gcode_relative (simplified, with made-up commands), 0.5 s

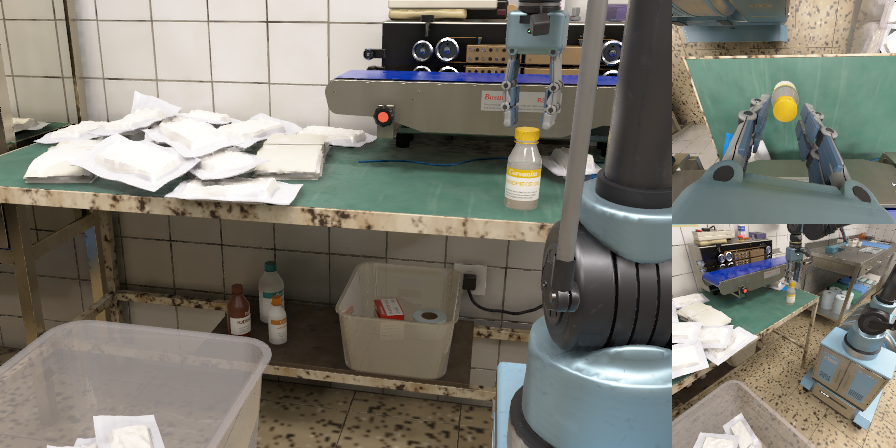R 335 -464 634, 0 1 -100, 97 -25 -1, 46. Camera 397 677 828, 21 -92 -33, -98 -22 0

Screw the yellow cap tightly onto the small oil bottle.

G91 G1 X0.2 Y-0.4 Z-0.2 A0.0 B-0.7 C59.4 S45.9
